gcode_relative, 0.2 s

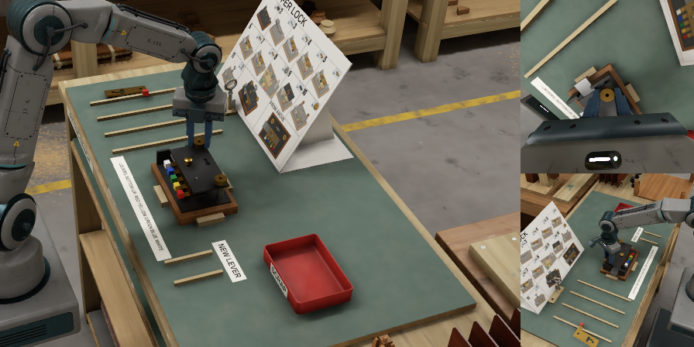R 517 101 981, 0 0 -100, 85 -52 0, 25. Base. Camera -87 -1337 2104, 37 70 -61, 90 -43 6

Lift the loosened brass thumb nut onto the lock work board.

G91 G1 X0.2 Y-0.5 Z0.5 A0.0 B0.0 C15.2 S15.7
